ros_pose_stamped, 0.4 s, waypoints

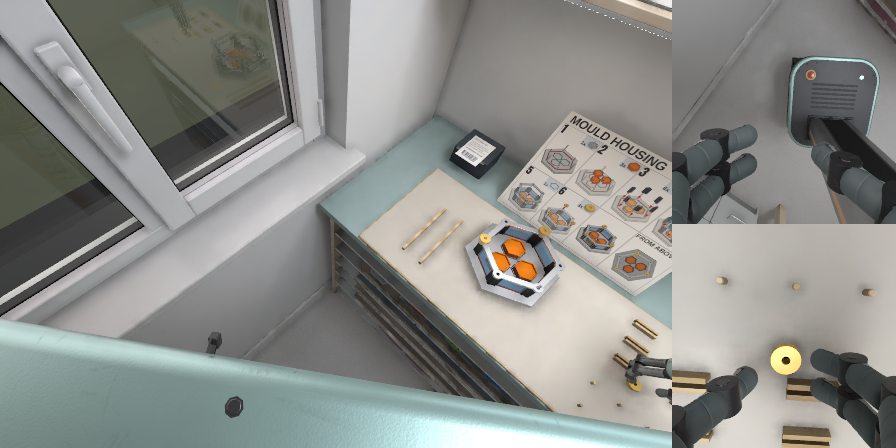R 280 -649 57, 0 0 -100, 51 86 0, 37, tips 0 -28 145, 12 27 146, -12 27 147. L 131 239 107, 0 0 -100, 0 -100 0, 38, tips 0 28 146, 12 -27 147, -12 -27 147. Base. Camera 117 8 826, 51 8 -86, 15 -99 0
right_pose: {position: {x: 0.2801, y: -0.6495, z: 0.0574}, orientation: {x: 0.264, y: 0.964, z: 0.000, w: 0.002}}
right_gripper: {position: 0.0371}
right_thumb: {thumb_x: 0.0000, thumb_y: -0.0276, thumb_z: 0.1451}
right_index: {index_x: 0.0115, index_y: 0.0268, index_z: 0.1463}
right_middle: {middle_x: -0.0115, middle_y: 0.0265, middle_z: 0.1465}
left_pose: {position: {x: 0.1305, y: 0.2394, z: 0.1069}, orientation: {x: -1.000, y: 0.000, z: 0.000, w: 0.001}}
left_gripper: {position: 0.0383}
left_thumb: {thumb_x: 0.0000, thumb_y: 0.0284, thumb_z: 0.1457}
left_index: {index_x: 0.0115, index_y: -0.0270, index_z: 0.1466}
left_middle: {middle_x: -0.0115, middle_y: -0.0270, middle_z: 0.1466}
base: {forward: 0.0000, left: 0.0000, turn_left: 0.000}

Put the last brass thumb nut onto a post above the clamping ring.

right_pose: {position: {x: 0.2806, y: -0.6486, z: 0.0265}, orientation: {x: 0.292, y: 0.956, z: 0.003, w: -0.004}}
right_gripper: {position: 0.0377}
right_thumb: {thumb_x: 0.0000, thumb_y: -0.0277, thumb_z: 0.1451}
right_index: {index_x: 0.0115, index_y: 0.0274, index_z: 0.1463}
right_middle: {middle_x: -0.0115, middle_y: 0.0266, middle_z: 0.1465}
left_pose: {position: {x: 0.1308, y: 0.2395, z: 0.1068}, orientation: {x: -1.000, y: 0.000, z: 0.000, w: 0.001}}
left_thumb: {thumb_x: 0.0000, thumb_y: 0.0282, thumb_z: 0.1456}
left_index: {index_x: 0.0115, index_y: -0.0268, index_z: 0.1470}
left_middle: {middle_x: -0.0115, middle_y: -0.0268, middle_z: 0.1470}
